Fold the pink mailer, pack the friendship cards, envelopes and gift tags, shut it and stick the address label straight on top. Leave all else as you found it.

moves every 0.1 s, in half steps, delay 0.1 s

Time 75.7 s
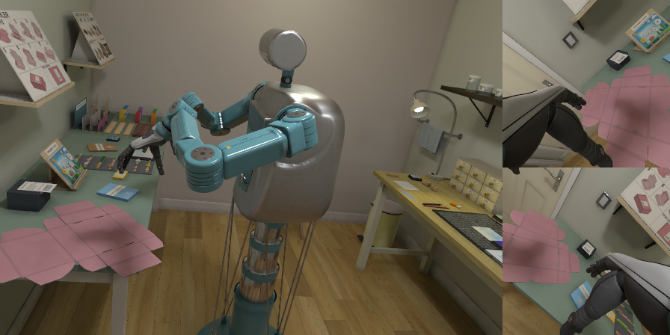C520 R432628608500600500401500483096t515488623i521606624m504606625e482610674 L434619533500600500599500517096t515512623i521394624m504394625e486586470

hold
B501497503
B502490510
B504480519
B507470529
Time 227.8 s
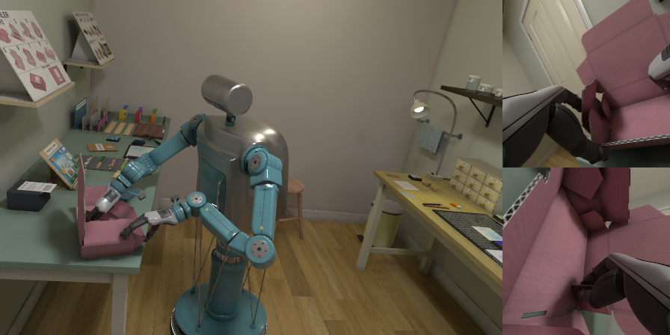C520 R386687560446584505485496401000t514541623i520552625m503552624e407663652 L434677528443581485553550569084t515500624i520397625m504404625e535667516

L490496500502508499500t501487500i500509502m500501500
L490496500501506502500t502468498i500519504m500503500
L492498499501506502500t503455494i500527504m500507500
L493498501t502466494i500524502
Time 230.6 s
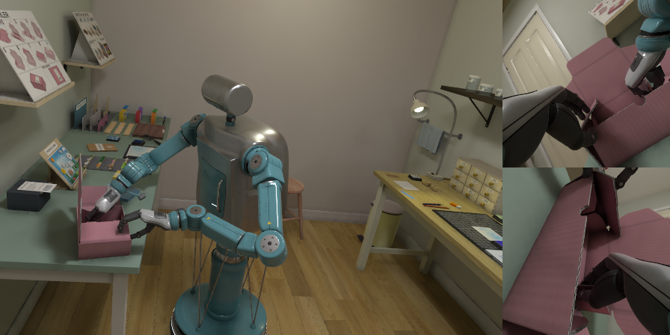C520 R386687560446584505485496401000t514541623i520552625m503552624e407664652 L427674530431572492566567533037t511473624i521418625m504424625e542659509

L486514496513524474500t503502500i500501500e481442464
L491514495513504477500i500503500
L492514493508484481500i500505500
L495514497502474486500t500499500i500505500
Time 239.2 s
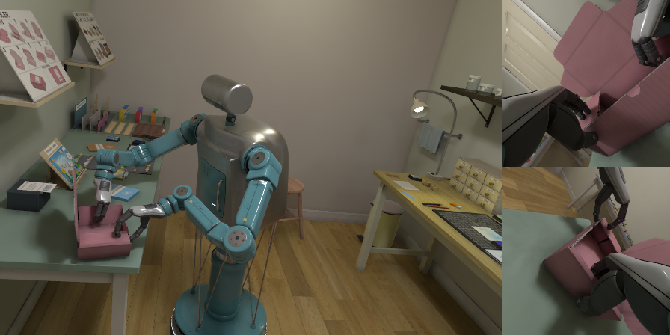C520 R387687569474596494538504408019t516532623i521566624m504565624e400657661 L426677529461585464571552547035t512474624i521424625m504425625e518660511

R498508501498500507500t501508498i500494499m500496499
R500504503485494507500t501509498i500494499m500495499
R501502504475492507500t501510497i500494499
R501502504473490508500t501511497i500493498m500495499
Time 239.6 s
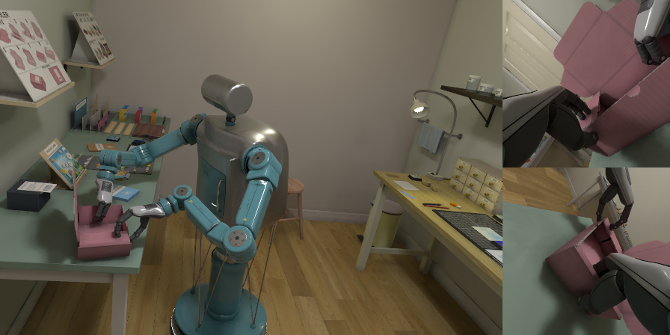C520 R387687569469594488540502408012t515535622i521562624m504562624e401658662 L426677529461585464571552547035t512474624i521424625m504425625e518660511

R499502506473490508500t502512496i499492497m500494498
R498500504473490508500t502513496i499491497
R500498503472490510500t502513496i499491497m500494498
R501496502471490508500t502512496i500492498
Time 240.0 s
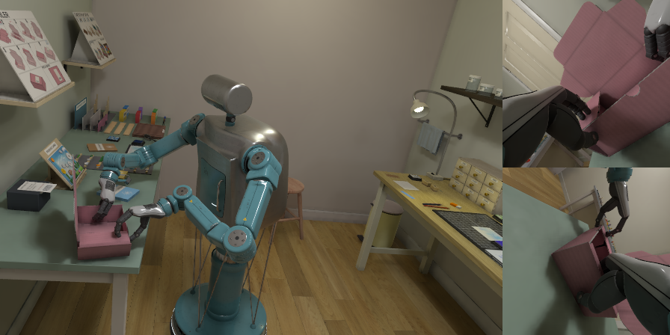C520 R387687570464588469546488412005t515539622i520559623m504559624e403661672 L426677529461585464571552547035t512474624i521424625m504425625e518660511

R501498502479494506500t502513495i500491497m501494498
Rt502515495i500490497m501493498
R500498497t502516494i500489496m501492497
Rt502517493i499488495m500491496
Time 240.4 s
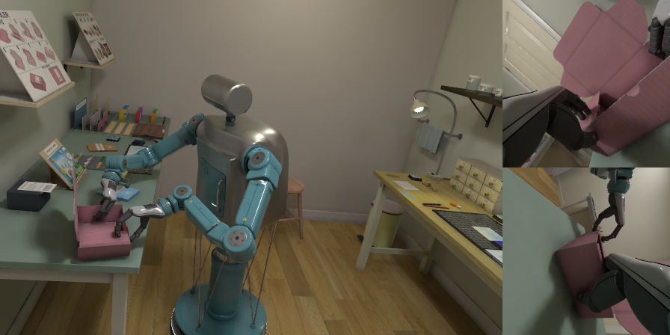C520 R387686570462582458549480415004t515539622i521558624m505559625e406663678 L426677529461585464571552547035t512474624i521424625m504425625e518660511

Rt502519492i499486495m500490495
R502500496497500510500t502520492 Lm500512497
R503502495495504522500
R505504496495506529500t503522490i500485494m500490495
R505504496495506532500 Lt502494499
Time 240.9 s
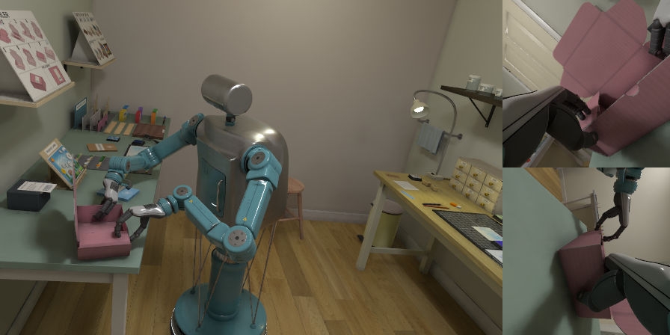C520 R387687570453577458550484415004t515539622i521558624m504558625e407664679 L426677529461585464571552547035t512474624i521424625m503425625e518660511

R505508496494506531500t503524489i499484493m501489495
R503516495493506526500 Lm501512497
R505522493503510523500t501526487m501489494 Lt502494499
R504528489516520520500t502528486i498483492m500490494
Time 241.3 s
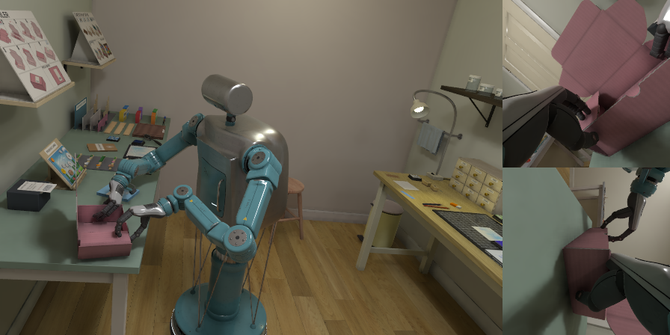C520 R387686570439567457548489413004t517539623i521557624m505557625e411668680 L426677529461585464571553547035t512475624i521424625m503426624e518660511

R503530490515520516500t502530485i498481491m500488494
R501524494506512513500t503532484m500488494
hold
Rt504533483i498481491
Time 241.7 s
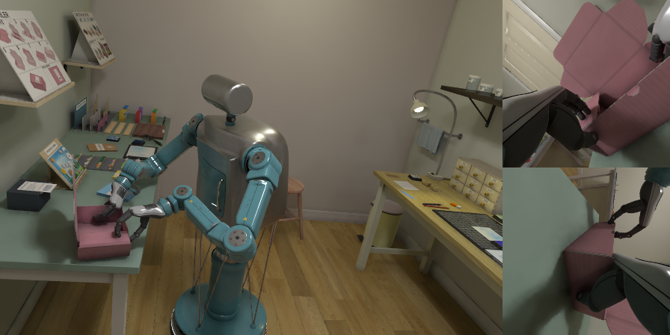C520 R387687569433567469540498409003t516538623i522555623m505556625e413672674 L426677529461585464571552547035t513474624i521424625m504425625e518660511

hold
R500524497497496505500 Lm501512498
R500526500490488503500
R498530501487482500500i495483492
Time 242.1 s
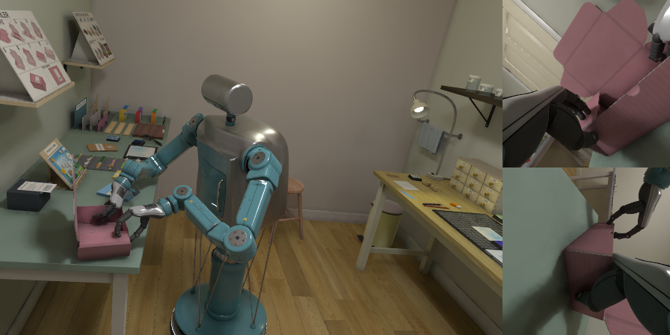C520 R387687569434566465543495410003t517536624i525554623m505555624e414672675 L426677529461585464571552547035t513474624i521424625m504425625e518660511

R498534504484478500500
R495534504490486503500 Lt501495500
R494534502500500510500
R497534500507506515500 Lt500495499m500511498
